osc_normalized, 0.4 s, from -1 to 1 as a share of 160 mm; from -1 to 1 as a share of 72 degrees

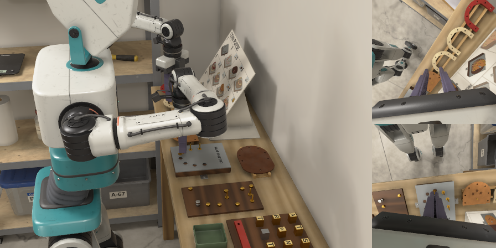R 352 40 66, 0 -1 -100, 31 95 -1, 3. L 366 297 126, 0 0 -100, 77 63 0, 34. Base. Camera 102 -1215 957, 17 83 -53, 98 -20 0

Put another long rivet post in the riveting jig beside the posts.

[-0.001, 0.016, -0.061, 0.000, 0.000, 0.000, 1.00, 0.000, 0.000, 0.000, 0.000, 0.000, 0.000, 0.46, 0.000, 0.000, 0.000]
